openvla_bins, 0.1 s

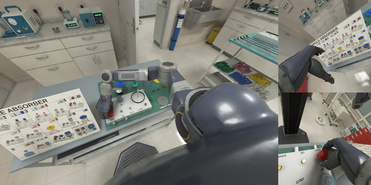R -181 126 578, 0 58 81, -32 77 -55, 35, tips 14 23 124, 23 72 125, 6 72 125, -10 41 61, -21 40 56. L -463 198 252, 0 59 81, 50 70 -51, 96, tips 15 12 123, 21 -106 124, 4 -106 125, -13 -107 122, -28 -104 102. Base. Head -30 54. Camera 630, 0 -59 -81

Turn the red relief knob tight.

128 128 128 128 151 160 53 128 128 128 128 128 128 128 128 128 128 128 128 128 128 128 128 128 128 128 128 128 255 128 128 128 128 128 128 128 128 128 128 128 128 128 128 128 128 128 128 128 128
